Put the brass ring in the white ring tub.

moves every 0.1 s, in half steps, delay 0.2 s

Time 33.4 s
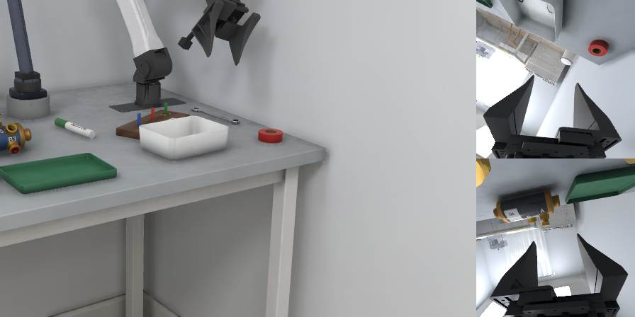C517 R379596596564545437572494569075 L496580688526557422581531550075

hold
L488498501501508498500
L472494505505520493497
L447508516511540490500
L424530530518560488492
L407546542524574484500
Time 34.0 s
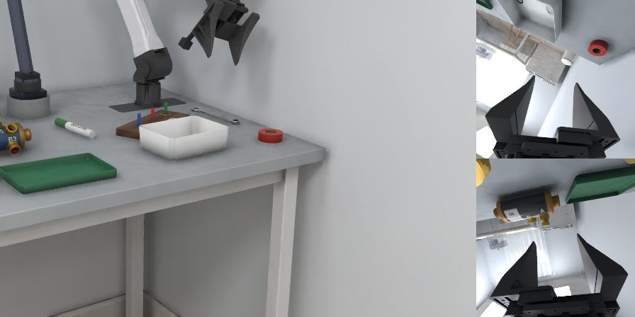C517 R379596596564545437572494569075 L496581688525558422582530548072

L402558553529584480492
L402566560529588478500
L403572567529590478493
L410578572531590479500
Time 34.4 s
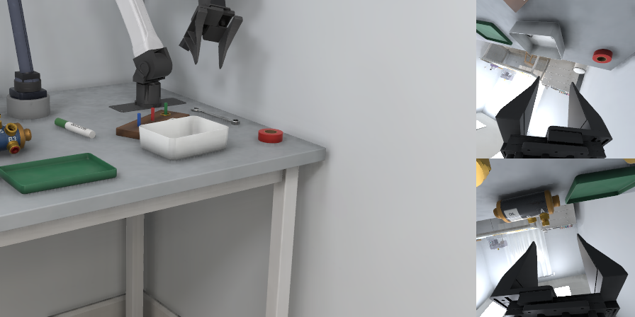C517 R379596596564545437572494569075 L486585693508565424595519525056

L419580576535588476495
L424580574534586473500
L431578568532582472500
L439570560528570475500
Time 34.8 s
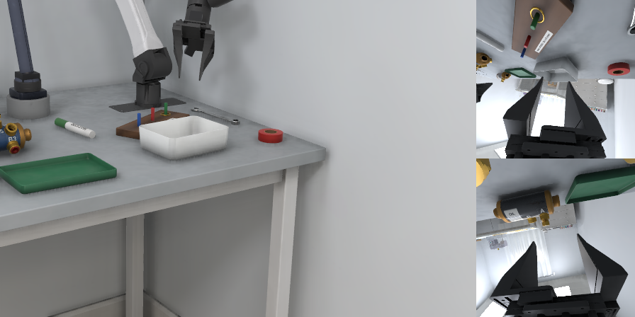C517 R379596596564545437572494569075 L475596701487575435599508490044

L444560552523556482500
L460546537515536487500
L479532523507518490500
L494520513
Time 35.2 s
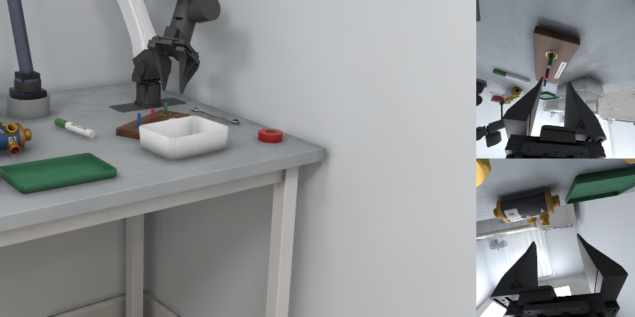C517 R379596596564545437572494569075 L465605707476584451591502458044

L502512505501502494500
hold
hold
hold
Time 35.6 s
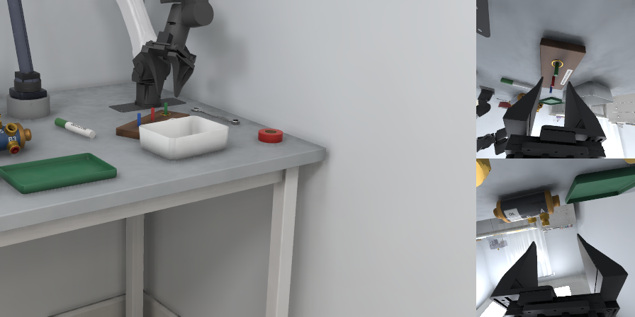C517 R379596596564545437572494569075 L463607709475585453589501454044

hold
L503512493500498496500
L505522485498496495497
L503538479
L501554478499496497495
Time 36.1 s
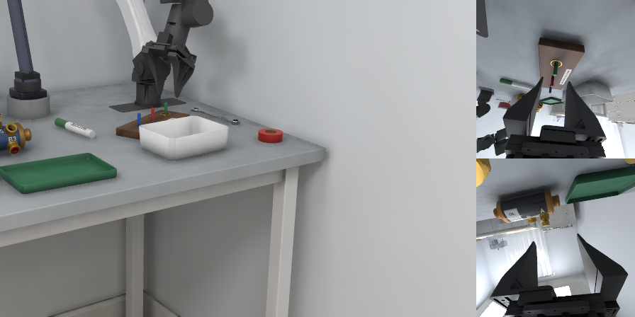C517 R379596596564545437572494569075 L463608709476585453589500454044

L500558485501496498500
L499558493503498499500
L499546502504498500500
L500536509506498501500
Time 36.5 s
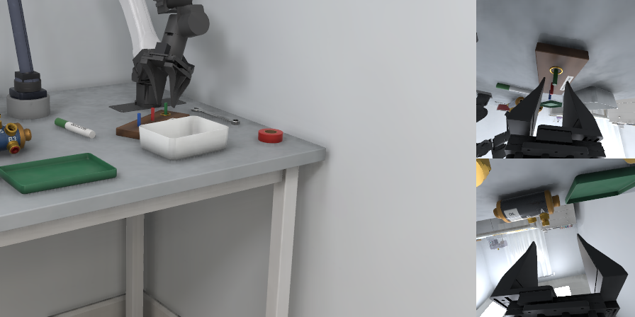C517 R379596596564545437572494569075 L462614707475585454589501454037

L500526509
hold
L501518507504498500483
hold
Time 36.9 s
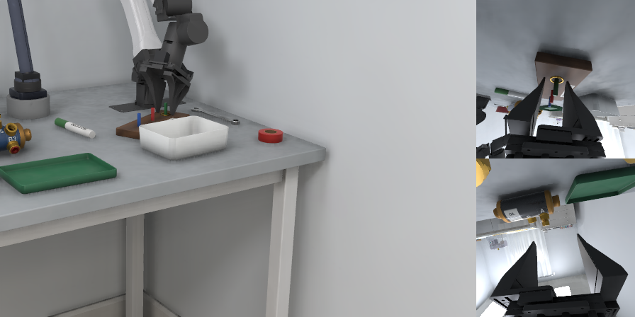C517 R379596596564545437572494569075 L462618708475586455589502455037

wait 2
L499506508
L498484510504498500495
L497460512
L498436514
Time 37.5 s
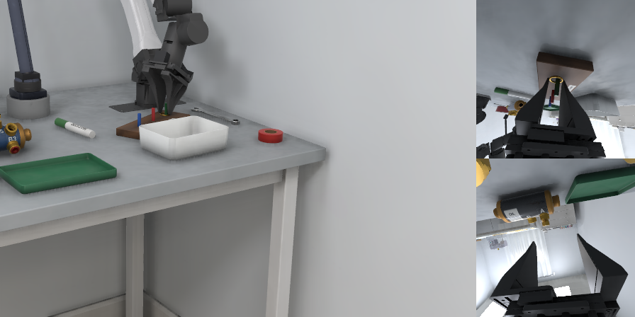C517 R379596596564545437572494569075 L462618708475585454589502455024

L502414505
L505410493500498500500
L505426489502498501500
L503448488
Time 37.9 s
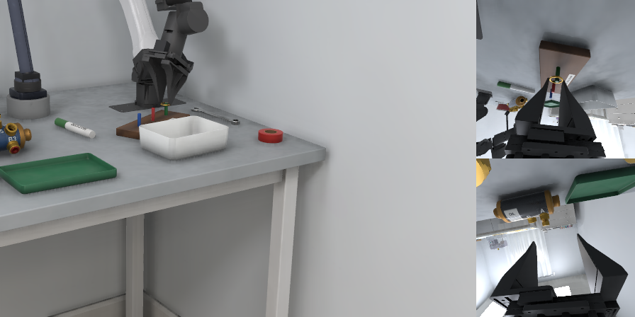C517 R379596596564545437572494569075 L462610707476585454589501455024

L501472494505498502500
L498486499
hold
hold
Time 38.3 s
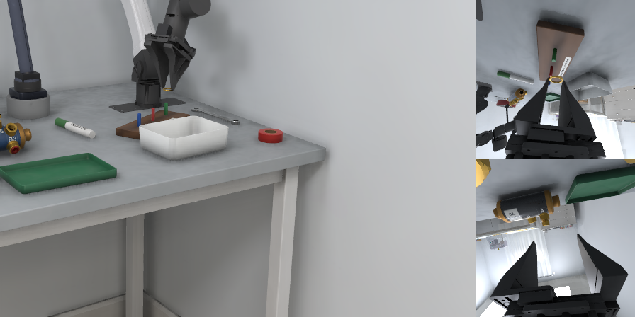C517 R379596596564545437572494569075 L463602705476585453589500455024

hold
L514488473497498497500
L527484444492496492500
L535482406490494493500
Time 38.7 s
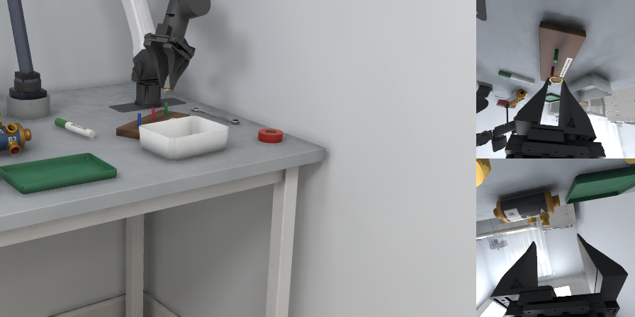C517 R379596596564545437572494569075 L463602705476585454589501455024

L544480371486494492500
L546484345
L548490331
L546502326487494494500
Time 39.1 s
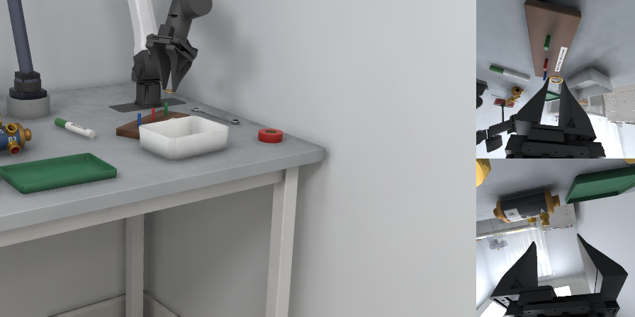C517 R379596596564545437572494569075 L465601696475585454589502455024

L545516328
L544532336488496497500
L542546348
L537564370
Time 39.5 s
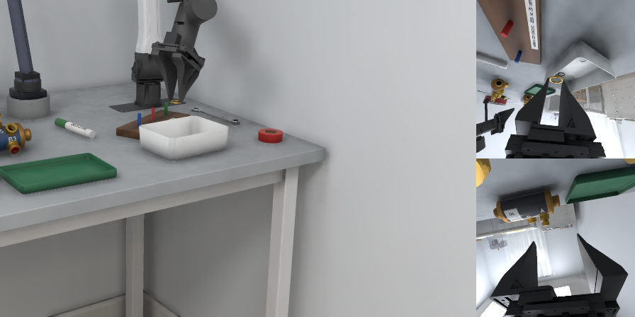C517 R379596596564545437572494569075 L471603673476584452590500455024

L530578397495498498500
L513584440498500499500
L502580477504500502500
L497558497504500502500
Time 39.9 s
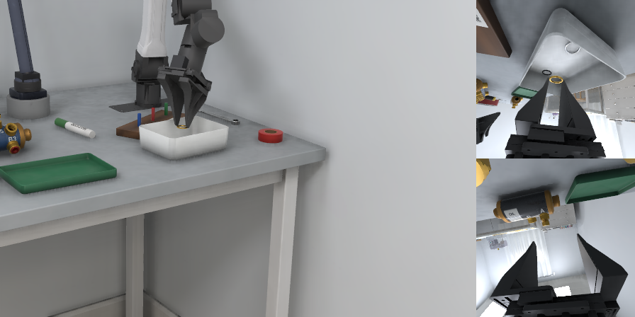C517 R379596596564545437572494569075 L475613656475584451590500456024

L495542507
L494530508
hold
hold
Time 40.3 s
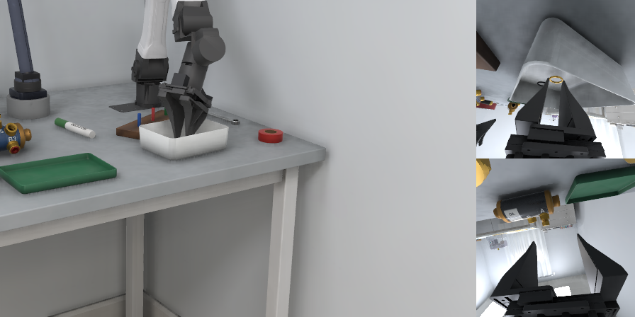C517 R379596596564545437572494569075 L476621655475584452590502455024

hold
L497512501504498502510
L497508503504498502509
L497500503
L498486504
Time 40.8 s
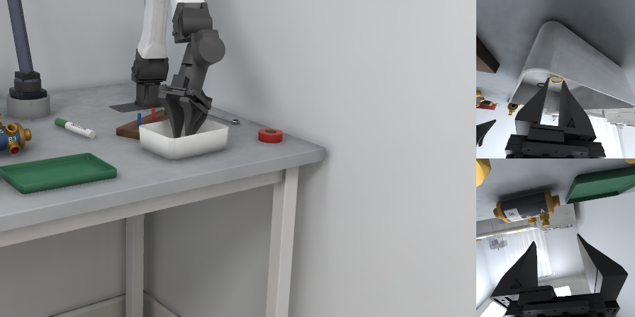C517 R379596596564545437572494569075 L476621655475584452590501455030

L498468505
L499446508502500501500
L501416513500502500500
L503390523499506502509
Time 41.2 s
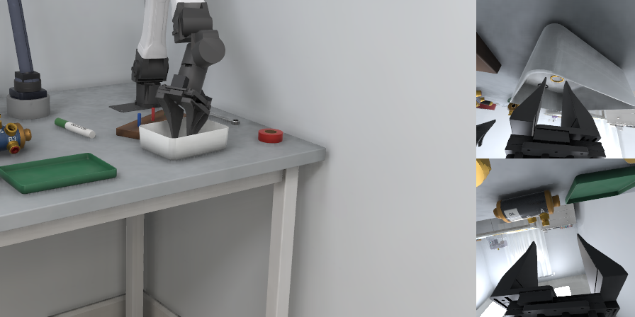C517 R379596596564545437572494569075 L475621656474584453590503456033

L508370536497508503500
L515364550497508503511
L523376567497506503500
L523394573497504503509
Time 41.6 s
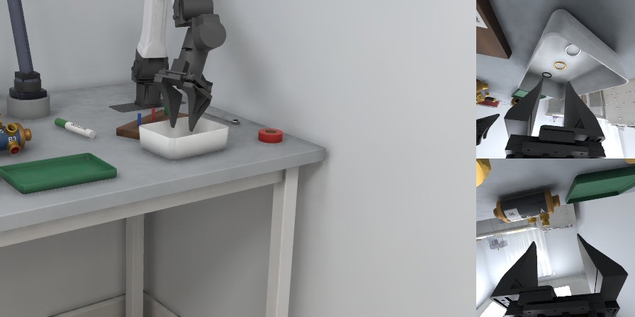C517 R379596596564545437572494569075 L476610657474584453589503455042

L518420564497504501500
L513442545497502501500
L506462527
hold
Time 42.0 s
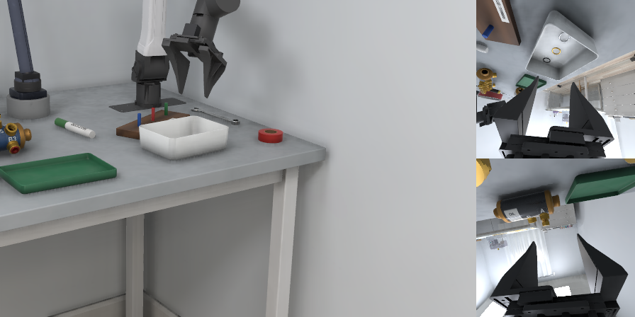C517 R379596596564545437572494569075 L481595665475583450590500456059

hold
hold
L498480499494502499500
hold
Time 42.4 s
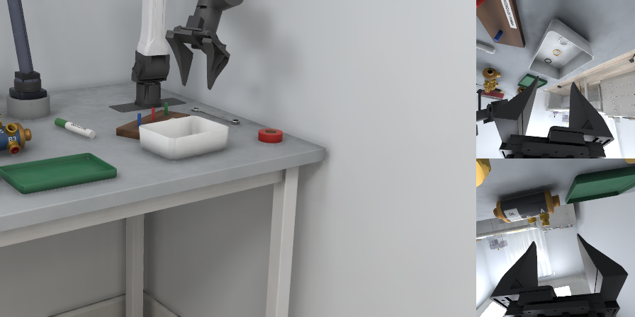C517 R379596596564545437572494569075 L482592668475584452589501455059

hold
hold
hold
hold
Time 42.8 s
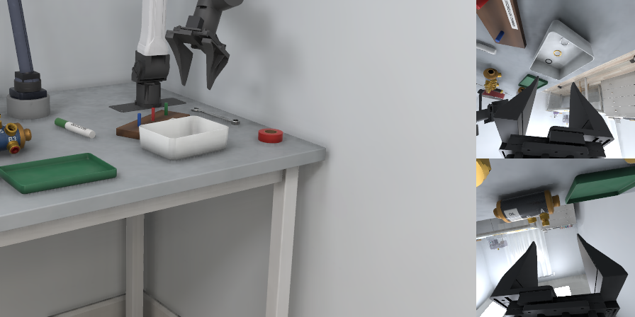C517 R379596596564545437572494569075 L482592669474584452589502455059

hold
hold
hold
hold
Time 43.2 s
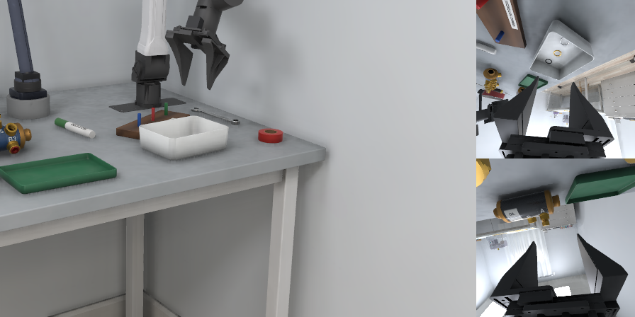C517 R379596596564545437572494569075 L482592669474584452589502455059

done
